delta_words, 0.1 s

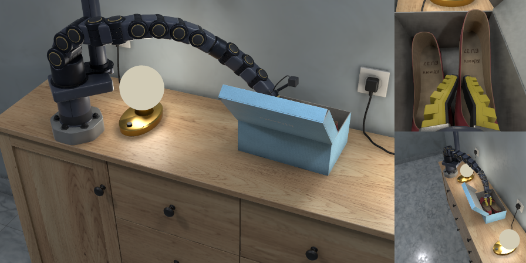R 251 966 1428, 61 63 -48, -63 2 -78, 3. Camera 1052, -2 57 82, 100 3 0

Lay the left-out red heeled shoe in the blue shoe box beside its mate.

R left 1 down 26 near 2 tipaway 0 close 3
